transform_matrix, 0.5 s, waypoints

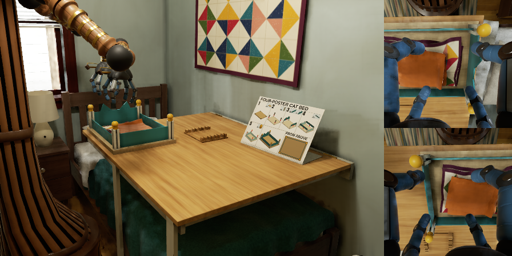R 429 -140 273, -7 0 -100, 71 70 -5, 119, tips 0 -69 179, 70 0 179, 0 69 179, -70 0 179. L 433 118 273, -7 0 -100, -70 72 5, 120, tips 0 70 179, 70 0 179, 0 -70 179, -70 0 179. Base. Camera -181 -1853 645, 51 81 -29, 85 -53 2
right matrix: -0.698 0.713 -0.067 0.429 0.715 0.699 -0.003 -0.140 0.045 -0.049 -0.998 0.273; gripper: 0.119; thumb: 0.000 -0.069 0.179; index: 0.070 0.000 0.179; middle: 0.000 0.069 0.179; ring: -0.070 0.000 0.179
left matrix: -0.714 -0.697 -0.069 0.433 -0.699 0.715 -0.002 0.118 0.050 0.047 -0.998 0.273; gripper: 0.120; thumb: 0.000 0.070 0.179; index: 0.070 0.000 0.179; middle: 0.000 -0.070 0.179; ring: -0.070 0.000 0.179
base: 0.000 0.000 0.000

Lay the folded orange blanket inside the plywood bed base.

right matrix: -0.695 0.710 -0.111 0.428 0.715 0.699 0.001 -0.143 0.079 -0.078 -0.994 0.288; middle: 0.000 0.070 0.179
left matrix: -0.710 -0.694 -0.116 0.431 -0.699 0.715 0.003 0.121 0.081 0.084 -0.993 0.288
